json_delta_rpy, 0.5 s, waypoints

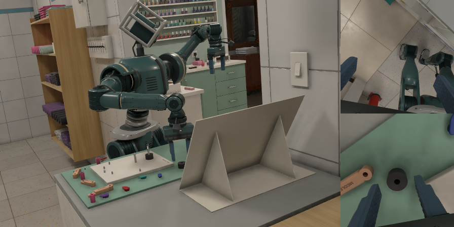R 499 -389 51, 0 0 -100, -71 -71 0, 48. L 307 281 278, 0 0 -100, 0 -100 0, 110. Base. Camera 1290 -1471 529, -59 78 -22, 81 58 -11

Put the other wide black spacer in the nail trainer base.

{"right": {"position": {"x": 0.4, "y": 0.3, "z": -24.9}}, "left": {"position": {"x": 0.1, "y": -0.2, "z": -0.1}}, "base": {"forward": -0.1, "left": -0.1, "turn_left": 0.0}}
